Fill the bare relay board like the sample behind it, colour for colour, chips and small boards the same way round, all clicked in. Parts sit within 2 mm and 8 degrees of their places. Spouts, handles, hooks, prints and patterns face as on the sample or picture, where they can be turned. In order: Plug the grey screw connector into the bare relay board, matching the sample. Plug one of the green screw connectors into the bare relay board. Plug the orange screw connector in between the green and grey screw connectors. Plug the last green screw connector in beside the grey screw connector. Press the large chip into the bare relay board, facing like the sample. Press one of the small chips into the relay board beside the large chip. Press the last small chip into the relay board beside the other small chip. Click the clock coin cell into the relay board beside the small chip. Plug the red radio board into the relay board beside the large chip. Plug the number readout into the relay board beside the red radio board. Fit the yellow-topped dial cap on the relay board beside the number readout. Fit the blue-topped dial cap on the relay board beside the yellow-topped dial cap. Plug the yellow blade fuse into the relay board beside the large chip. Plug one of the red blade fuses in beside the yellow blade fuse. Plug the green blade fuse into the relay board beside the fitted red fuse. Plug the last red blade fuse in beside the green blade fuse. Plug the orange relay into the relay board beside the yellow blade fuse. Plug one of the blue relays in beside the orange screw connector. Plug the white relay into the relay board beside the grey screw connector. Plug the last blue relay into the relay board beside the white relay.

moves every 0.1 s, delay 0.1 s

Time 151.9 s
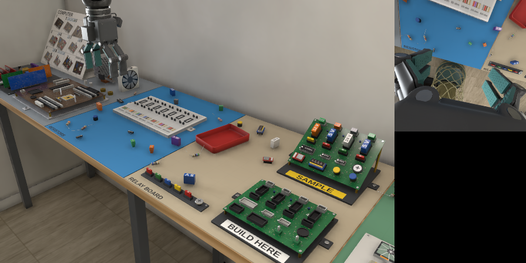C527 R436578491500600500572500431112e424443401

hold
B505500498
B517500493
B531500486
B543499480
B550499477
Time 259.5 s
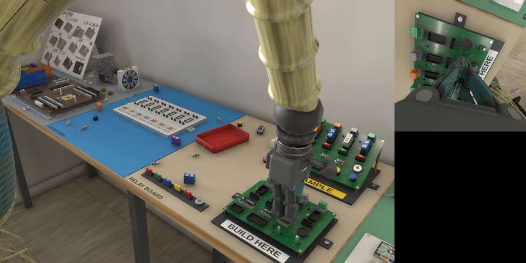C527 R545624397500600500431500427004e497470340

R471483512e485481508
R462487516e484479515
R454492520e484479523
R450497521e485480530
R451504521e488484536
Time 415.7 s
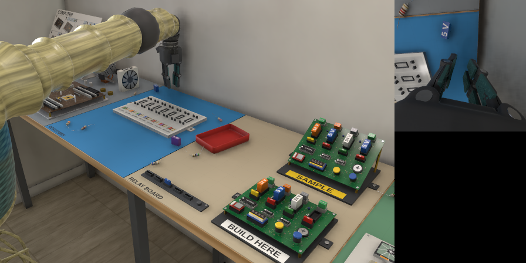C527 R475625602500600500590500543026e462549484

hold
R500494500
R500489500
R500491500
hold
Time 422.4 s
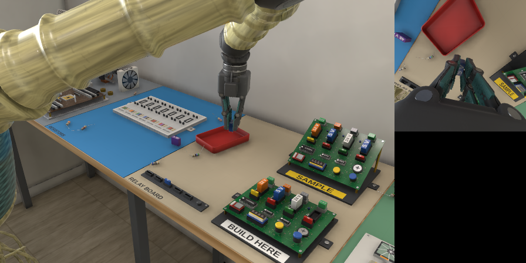C527 R530611467500600501593501464012e524505357

R532499439499511500500e494515438
R532499439499511500500e492519440
R531501440499510500500e490522441
R532503440499510499500e488526443
R532504439499511499500e486531446
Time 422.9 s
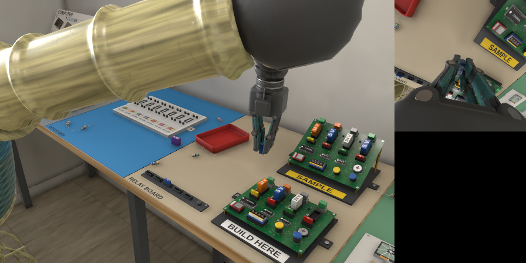C527 R547611435500600501585501447012e519517323

R531505440498511500500e485535449
R530506442498510500500
R527509449499508499500
R521511458499507499500
R515514470499505500500
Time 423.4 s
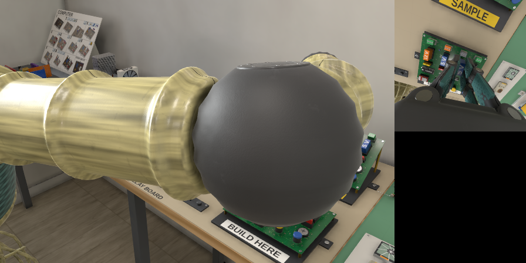C527 R560615408500600501575501434012e510537299

R510515482499503500500
R504514492499502499500
R501511498
R499506500
hold
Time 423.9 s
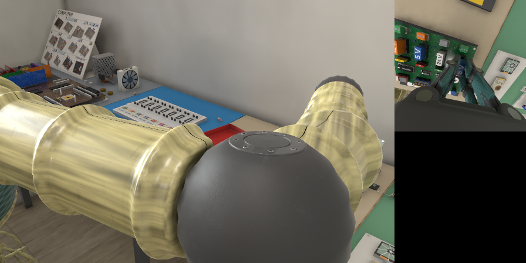C527 R564622401500600500572500431012e509541297

hold
hold
R499500501
hold
hold
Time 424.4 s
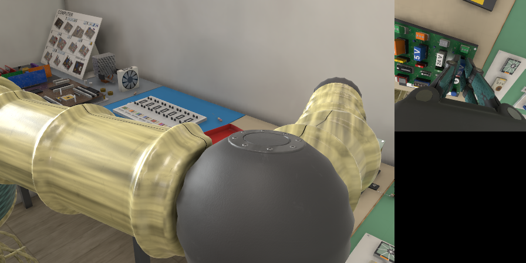C527 R563622401500600500572500431012e509541297

hold
hold
hold
R499501501
R498502501
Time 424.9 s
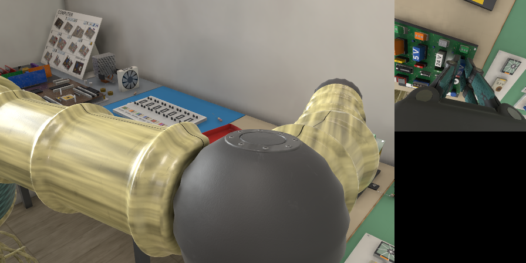C527 R564623401500600500572500431012e509541297

R498502501
R499502501
R499502501
R499503500
R500503499
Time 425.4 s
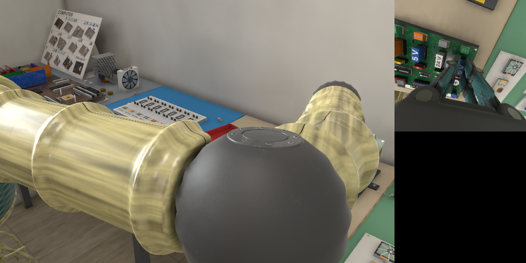C527 R563624401500600500572500431012e509541297

R500502498
R501502500
R501502501
R499502502
R498503501
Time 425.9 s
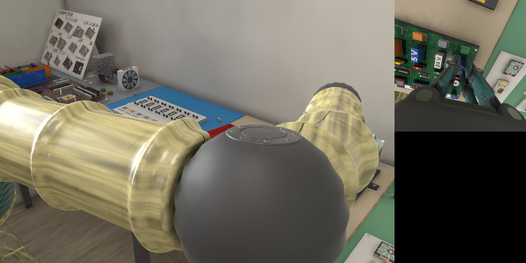C527 R564625401500600500572500431012e509540297

R498504500500499500500
R499506499500498501500
R500506500500498501500
hold
hold
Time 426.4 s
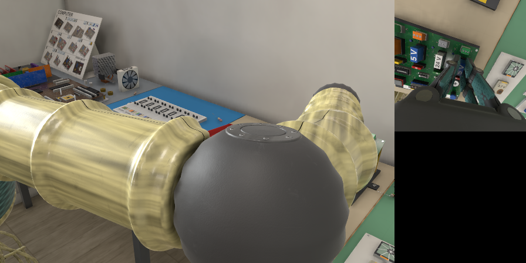C527 R564625401500600500574500432012e509540298

R499513500500501500500
R499520500500502500500
R500520500
hold
R500511499
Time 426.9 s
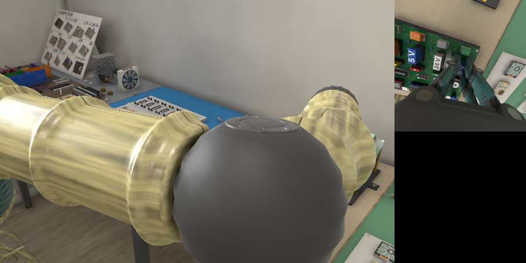C527 R563626401501600500573499431012e510540298

R500504499
R500501500
R500498500
hold
hold
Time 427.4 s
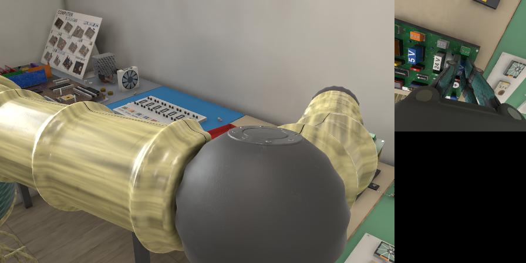C527 R564626401500600500573500431012e509541297

R499498500499501500514
hold
hold
hold
hold
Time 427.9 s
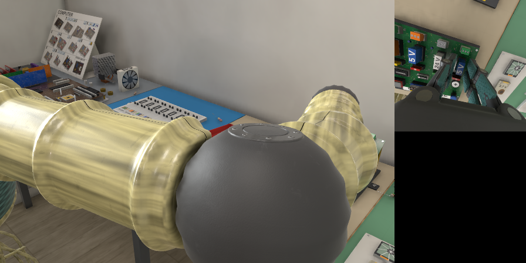C527 R563626401500600500572500431026e509540297

R500498501
R500496501
R499490501
R497484501500500500540
R493476503500500500540e497505495
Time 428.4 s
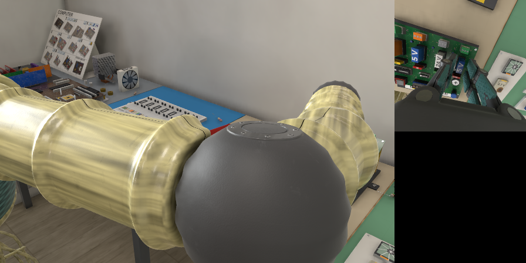C527 R563622401500600500572500431027e509540297

R489471505500500500540
R483468507500500500540
R478467510500500500523
R475471512
R476475512
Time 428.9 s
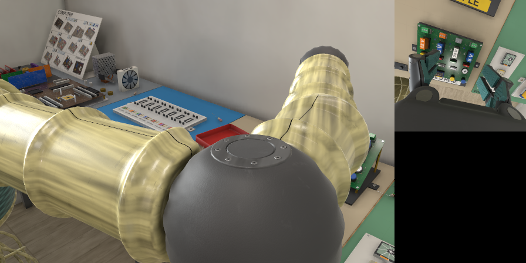C527 R554605405501600500572500431090e507541295

R480481510
R485486507
R491492504
R496496502
hold
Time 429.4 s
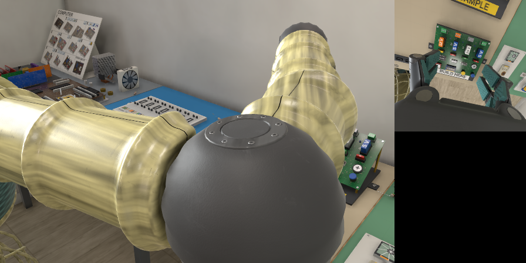C527 R547599409500600500572499431090e507538295

hold
hold
hold
hold
hold
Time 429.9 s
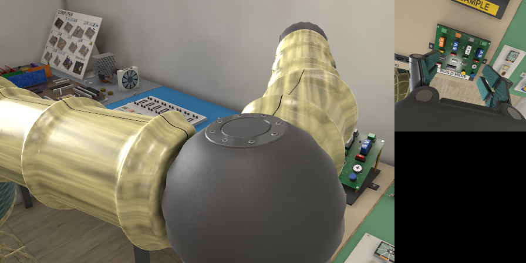C527 R547599409500600500572500431090e508538295

hold
hold
hold
hold
hold
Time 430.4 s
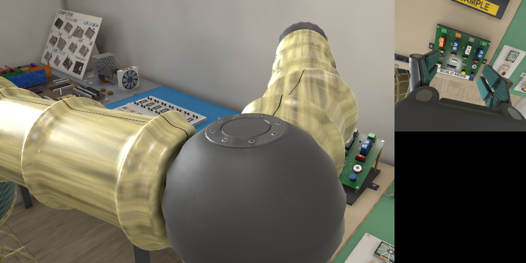C527 R547599409500600500572500431090e508538295

done
